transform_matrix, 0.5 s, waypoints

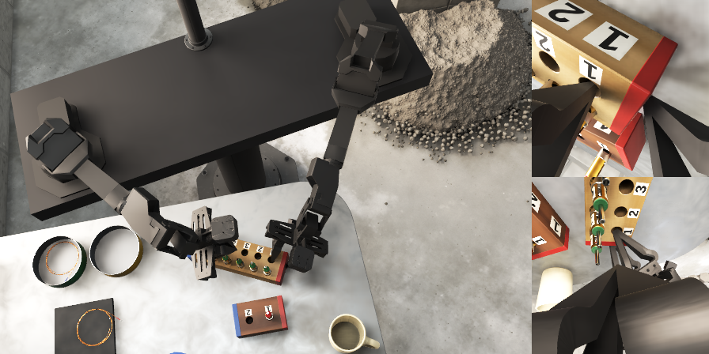R 524 -93 173, 13 55 -83, -98 21 -1, 0. L 559 0 50, 24 -57 -78, 54 75 -38, 35. Camera 846 -31 1275, -38 5 -92, 33 94 -8
right matrix: -0.172 -0.977 0.130 0.524 -0.808 0.215 0.549 -0.093 -0.564 -0.010 -0.826 0.173; gripper: 0.000
left matrix: -0.803 0.545 0.241 0.559 0.336 0.748 -0.572 0.000 -0.492 -0.379 -0.784 0.050; gripper: 0.035

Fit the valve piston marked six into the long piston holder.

right matrix: -0.164 -0.981 0.099 0.527 -0.815 0.191 0.547 -0.112 -0.556 0.009 -0.831 0.141; gripper: 0.021
left matrix: -0.803 0.544 0.241 0.558 0.335 0.748 -0.572 0.000 -0.492 -0.379 -0.784 0.050; gripper: 0.025
